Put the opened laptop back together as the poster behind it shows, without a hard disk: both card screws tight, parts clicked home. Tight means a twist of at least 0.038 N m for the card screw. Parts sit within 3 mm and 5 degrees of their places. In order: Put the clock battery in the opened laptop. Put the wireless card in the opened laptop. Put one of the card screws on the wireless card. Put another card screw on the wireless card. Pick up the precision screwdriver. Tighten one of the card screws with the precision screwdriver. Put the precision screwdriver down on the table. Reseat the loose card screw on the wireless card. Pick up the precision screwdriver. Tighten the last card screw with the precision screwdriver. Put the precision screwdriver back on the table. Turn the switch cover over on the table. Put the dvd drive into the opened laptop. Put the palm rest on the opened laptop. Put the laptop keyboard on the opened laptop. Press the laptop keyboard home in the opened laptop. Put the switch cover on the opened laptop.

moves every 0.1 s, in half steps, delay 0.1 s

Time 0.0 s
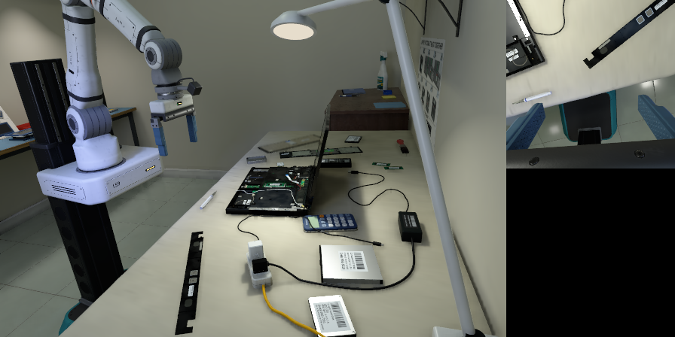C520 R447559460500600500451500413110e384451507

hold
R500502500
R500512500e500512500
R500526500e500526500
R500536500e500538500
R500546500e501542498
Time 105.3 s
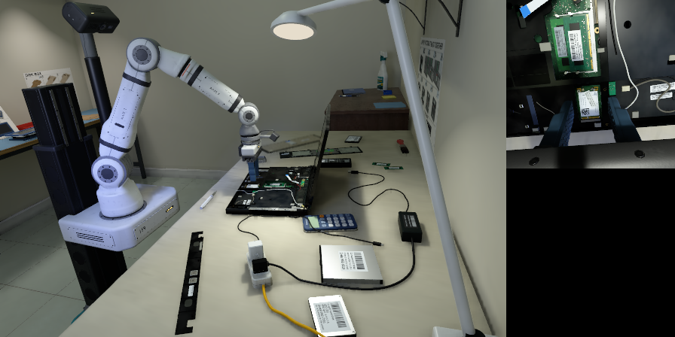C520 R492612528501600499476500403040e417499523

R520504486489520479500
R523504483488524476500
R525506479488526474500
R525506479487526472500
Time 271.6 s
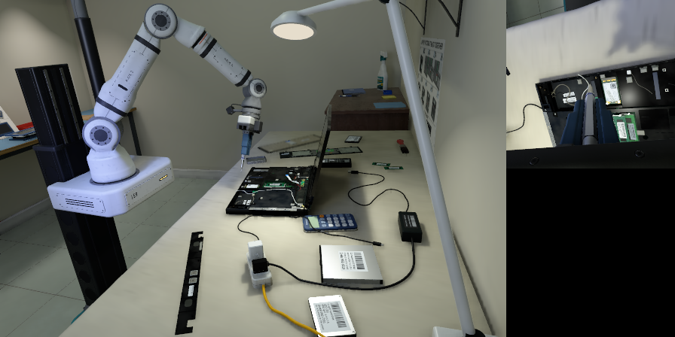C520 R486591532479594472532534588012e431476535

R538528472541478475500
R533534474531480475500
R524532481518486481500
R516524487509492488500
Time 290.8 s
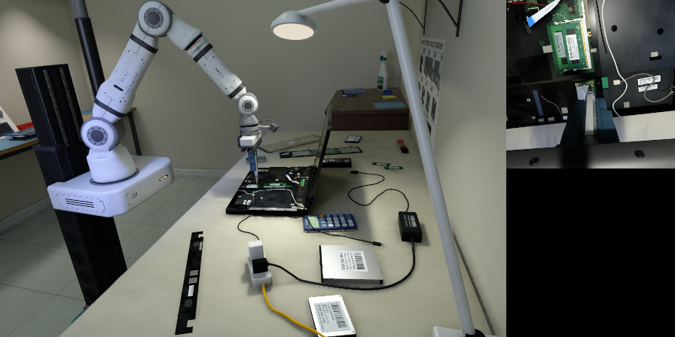C520 R492603526500600500484500401012e431475523

R500500494498380499500
R500500494498380499500
R504498495500378500500
R506500496499378502500
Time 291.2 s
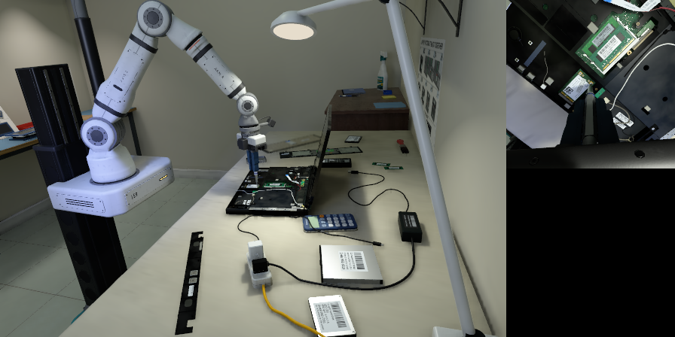C520 R493603525501600500567500425012e431475522

R505500498498380499500
R504500500498380499500
R504500500500378500500
R506500500500378500500
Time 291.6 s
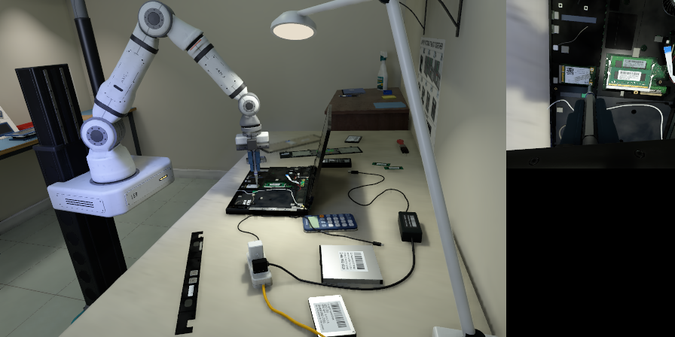C520 R494603524500600500600500505012e432475522

R506500502500380500500
R505498504498380499500
R504498506498380499500
R502500505500388500500
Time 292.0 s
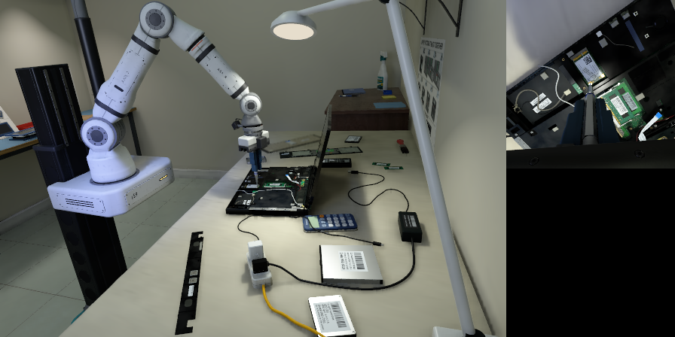C520 R495603525500600499558500581012e432476522

R501500503500428500500
R502502501
R500508500500496500500
R500514500500508500500
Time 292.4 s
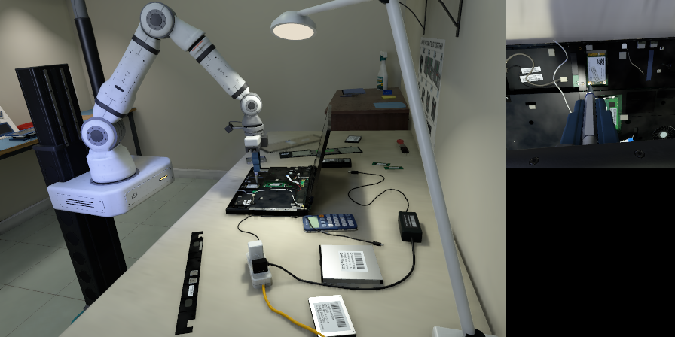C520 R495604525500600500519500598012e433476523

R499512497502550501500
R498512495502594501500
R496514494500618500500
R493514495500622500500
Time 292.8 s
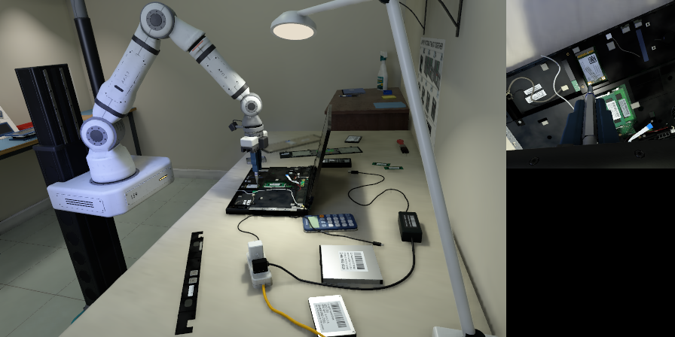C520 R495604525500600500560500580012e433476522

R493512497500622500500
R492512499502624501500
R491514501502624501500
R492512503502622501500
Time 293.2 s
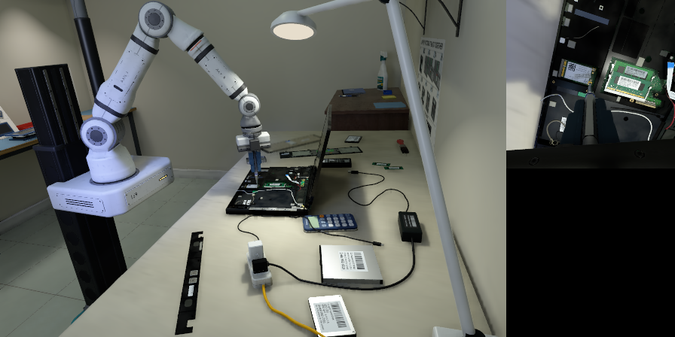C520 R494604524501600500600499492012e432476522

R493512506501622503500
R493514506501624503500
R495514507504624501500
R495514509504622500500
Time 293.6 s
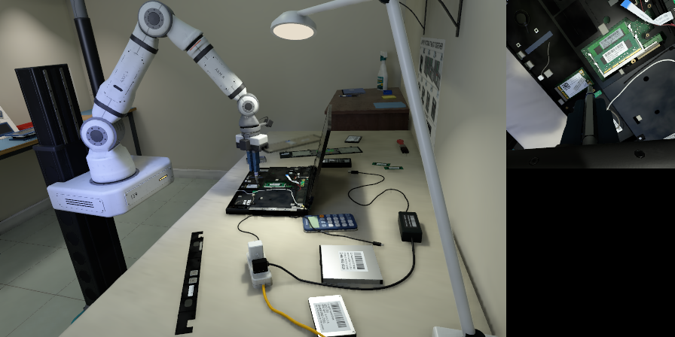C520 R493604525501600499556499417012e432475522

R498512510504622501500
R500512511502622501500
R501512509504622500500
R502512507504624500500
